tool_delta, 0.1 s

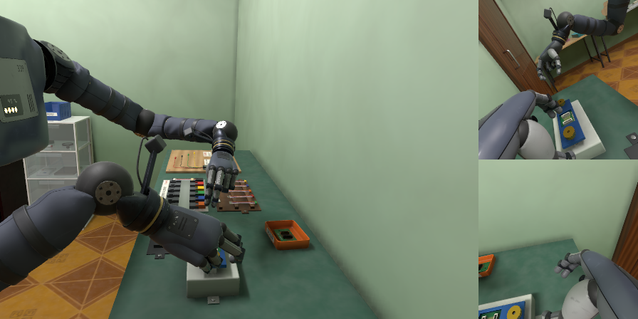R -34 290 513, 20 75 62, 94 2 -33, 62, tips 15 8 124, 24 86 125, 6 86 125, -10 41 66, -22 40 59. L -63 301 769, -15 93 -34, -16 31 94, 63, tips 15 -8 124, 24 -86 126, 6 -86 125, -10 -40 66, -22 -39 60. Base. Camera 446, 1 24 97, 100 -4 0

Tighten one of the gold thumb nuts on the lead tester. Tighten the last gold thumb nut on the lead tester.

R487510482501521497501t500500500i500500500m500500500r500500500l500500499 L502512495515503472501t500501500i500499500m500500500r500499499l501499499 B500500500
